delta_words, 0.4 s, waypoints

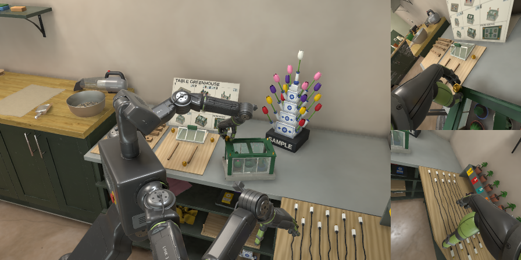R 233 811 681, 0 100 0, 89 0 45, 96, tips 15 -12 123, 21 106 124, 4 106 125, -13 107 122, -28 104 102. L 154 900 1372, 0 100 0, 73 0 -68, 21, tips 15 -28 124, 24 -65 125, 6 -64 126, -10 -40 66, -22 -39 59. Base. Camera 1065, -1 53 85, 100 1 0

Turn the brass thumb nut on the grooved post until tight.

R left 1t500500500 L left 2 cw 46 close 18t500495499i500502500m500502499r500500497l501499497
